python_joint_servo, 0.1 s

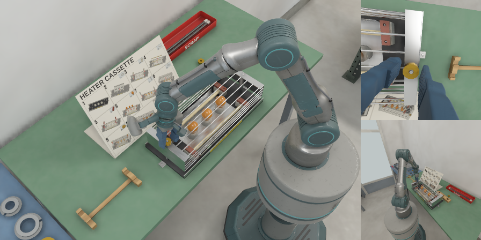R joints -42 24 110 5 41 49, 412 362 129, 3 11 -99, 20 97 12, 38. Torso joints 173. Base. Camera -171 858 1347, 41 -41 -82, -72 -69 -2
arm.servo_j([-0.730, 0.412, 1.915, 0.094, 0.713, 0.861])
arm.gripper.move(0.038)
torso.move(0.173)
base.move(0.000, 0.000, 0.000)

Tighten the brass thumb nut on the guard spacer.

arm.servo_j([-0.717, 0.422, 1.900, 0.163, 0.776, 0.243])
